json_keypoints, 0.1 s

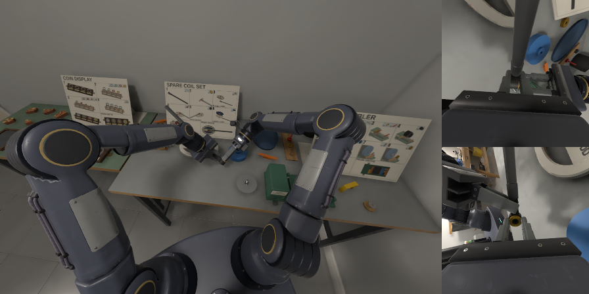R 440 -132 98, -33 76 -56, 51 -36 -78, 25. L 457 -95 97, 3 -56 -83, 34 -77 54, 17. Base. Camera 49 -19 649, 64 -15 -76, -23 -97 0
{"right": {"points": [479.9, -223.3, 165.5, 428.4, -124.3, 115.9, 451.3, -140.3, 80.6]}, "left": {"points": [453.5, -27.0, 196.6, 463.5, -108.9, 107.5, 450.9, -80.4, 87.5]}, "base": [0.0, 0.0, 0.000]}

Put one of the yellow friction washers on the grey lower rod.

{"right": {"points": [477.0, -216.0, 160.3, 431.6, -121.3, 101.4, 441.8, -128.4, 85.6]}, "left": {"points": [453.4, -30.3, 199.9, 462.2, -107.5, 107.9, 455.1, -92.1, 96.5]}, "base": [0.1, -0.1, 0.000]}
